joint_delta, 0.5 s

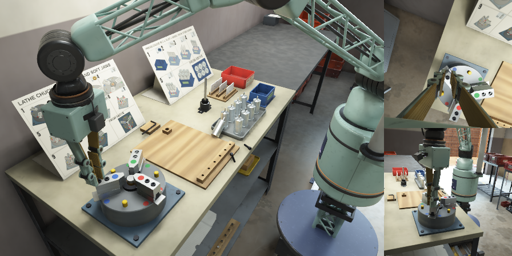R joints -55 56 55 0 69 42, 614 834 155, 0 0 -100, 23 -97 0, 18. Torso joints 77. Base. Camera 94 1133 701, 45 -67 -58, -83 -56 1

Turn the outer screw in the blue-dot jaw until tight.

R497503493502504050500 B500500500
